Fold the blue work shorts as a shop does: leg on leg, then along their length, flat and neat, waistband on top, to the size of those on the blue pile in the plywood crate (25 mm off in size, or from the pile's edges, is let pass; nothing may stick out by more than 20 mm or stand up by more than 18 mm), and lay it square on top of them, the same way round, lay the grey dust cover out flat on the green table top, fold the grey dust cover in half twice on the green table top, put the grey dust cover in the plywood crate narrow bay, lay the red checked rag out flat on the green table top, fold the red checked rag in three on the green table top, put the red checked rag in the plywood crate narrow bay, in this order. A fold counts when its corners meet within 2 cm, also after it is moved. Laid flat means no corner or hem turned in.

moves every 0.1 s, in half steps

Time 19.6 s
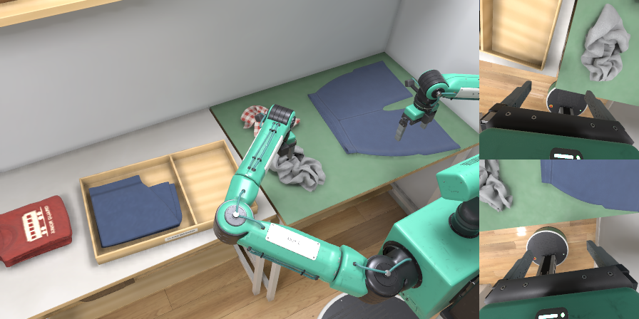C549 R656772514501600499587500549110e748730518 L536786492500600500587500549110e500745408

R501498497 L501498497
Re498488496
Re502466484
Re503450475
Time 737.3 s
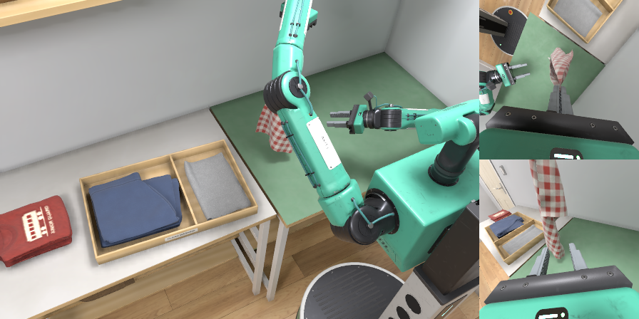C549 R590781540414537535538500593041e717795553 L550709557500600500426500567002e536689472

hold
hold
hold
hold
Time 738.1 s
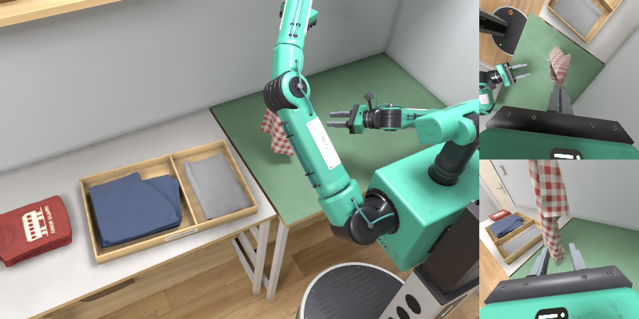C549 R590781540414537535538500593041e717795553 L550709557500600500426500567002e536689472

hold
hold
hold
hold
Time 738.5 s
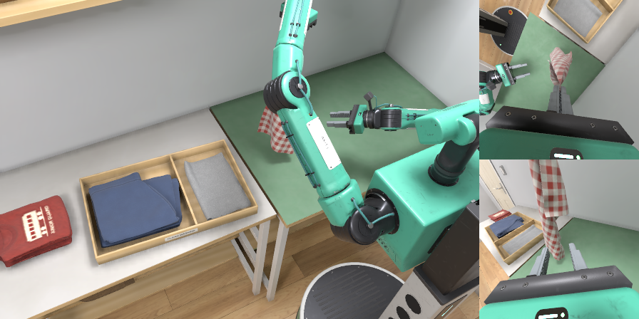C549 R590781540414537535538500593041e717795553 L550709557500600500426500567002e536689472

hold
hold
hold
hold
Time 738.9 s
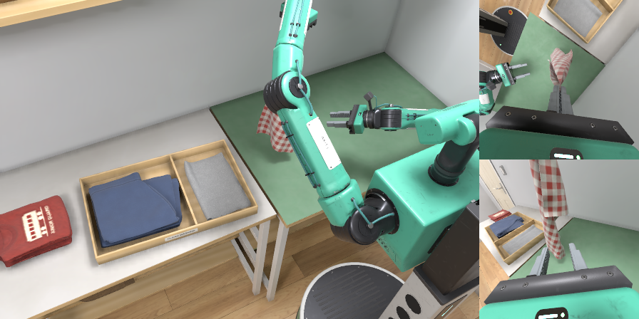C549 R590781540414537535538500593041e717795553 L550709557500600500426500567002e536689472

hold
hold
hold
hold
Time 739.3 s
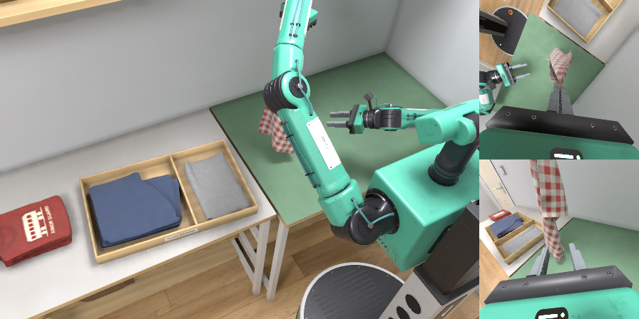C549 R590781540414537535538500593041e717795553 L550709557500600500426500567002e536689472

hold
hold
hold
hold
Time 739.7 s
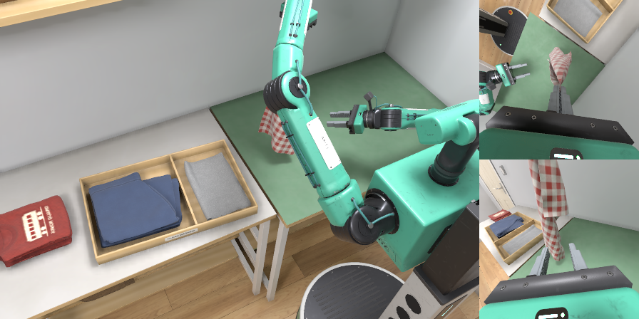C549 R590781540414537535538500593041e717795553 L550709557500600500426500567002e536689472

hold
hold
hold
hold
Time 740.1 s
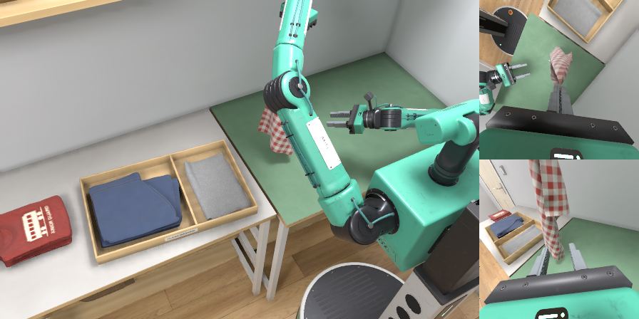C549 R590781540414537535538500593041e717795553 L550709557500600500426500567002e536689472

hold
hold
hold
hold
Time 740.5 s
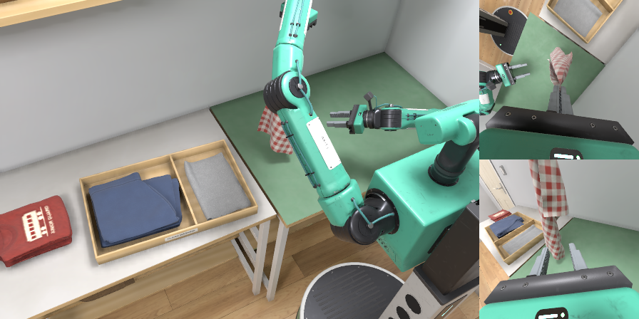C549 R590781540414537535538500593041e717795553 L550709557500600500426500567002e536689472

hold
hold
hold
hold
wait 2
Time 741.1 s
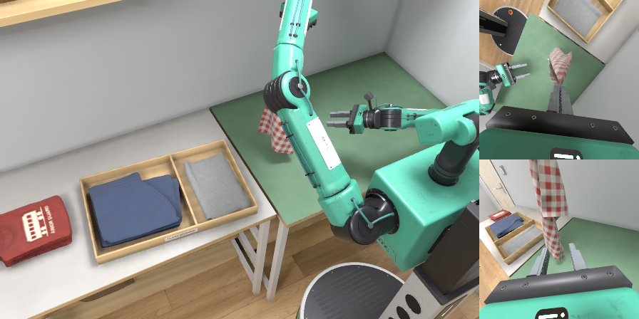C549 R590781540414537535538500593041e717795553 L550709557500600500426500567002e536689472

hold
hold
hold
hold
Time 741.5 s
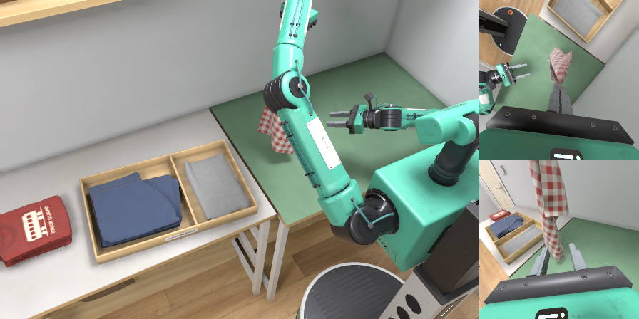C549 R590781540414537535538500593041e717795553 L550709557500600500426500567002e536689472

hold
hold
R493498499504504500497
R484496498509508501495
R472494496514514503500
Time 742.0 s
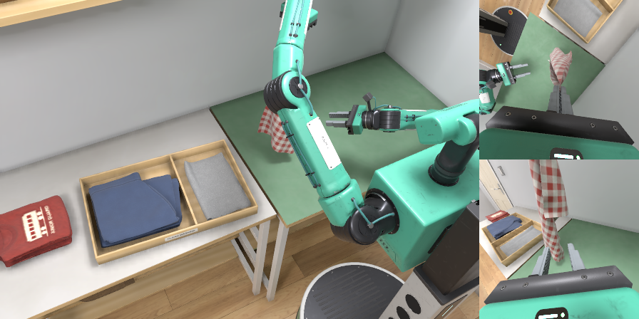C549 R589781541415536538540497592036e714796553 L550709557500600500426500567002e536689472

R465492495519518503500
R461492495521520504500
R462492496521520504496
R464492496521520504500
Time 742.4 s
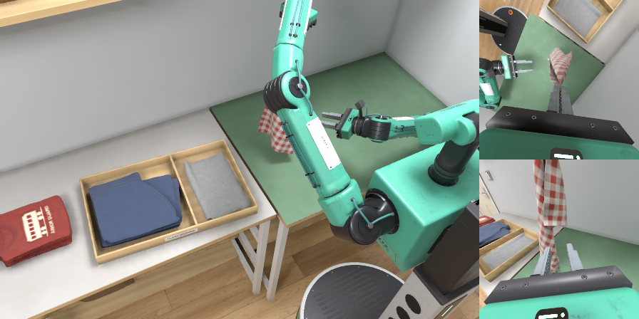C549 R581779540420527554552486584032e699801551 L550709557500600500426500567002e536689472

R465492495521520504497
R464492496521522504500e427510491
R464490496521522504500e431504490
R463490494521520504500e433502489
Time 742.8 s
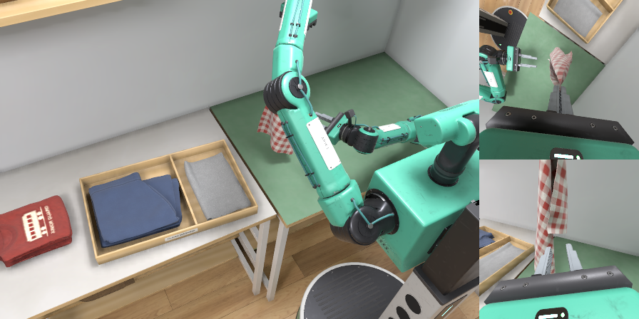C549 R573778540429516569565476572029e684804549 L550710557500600500426500567002e536689472

R465490493521520504496
R469492493520518502500
R474490495518516501500
R481494495512512502500
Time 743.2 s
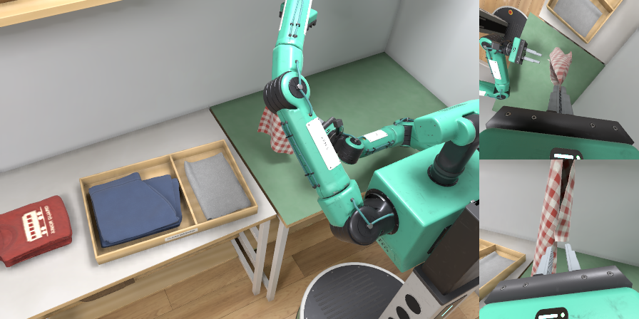C549 R566776539439504579574468559025e671804546 L550709557500600500426500567002e536690472

R488496496508508503500
R495496498505504502500
hold
R502498499
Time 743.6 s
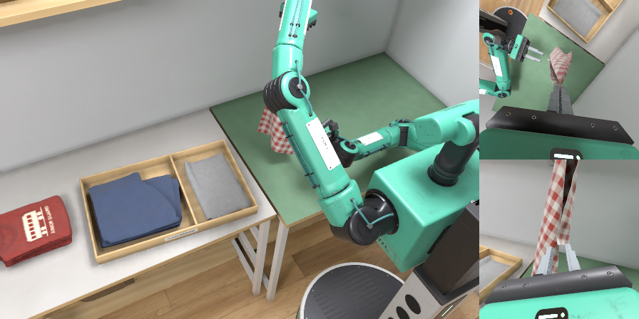C549 R564776539442500581577467555025e668804545 L550709557500600500426500567002e536690472

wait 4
R502498499
hold
hold
R492496508500500500495
R485494515500500500491
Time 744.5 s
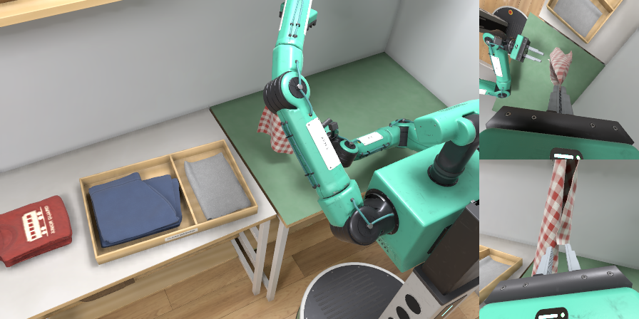C549 R564776540442500581577467555020e668804545 L550709557500600500426500567002e536690472

R480494519
R480494519
R482496520e496486506
R484496520
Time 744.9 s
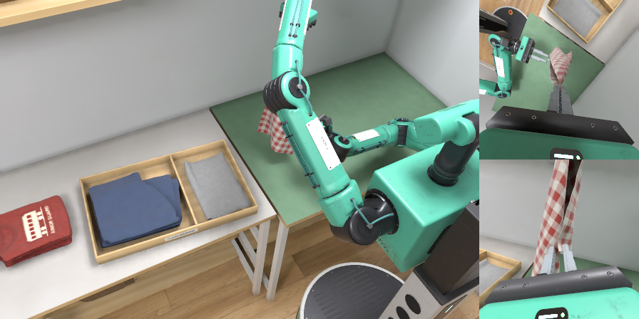C549 R559775544442500581577467555016e666802546 L550710557500600500426500567002e536689472

R485496521
R487498521500500500497
R493498514
hold
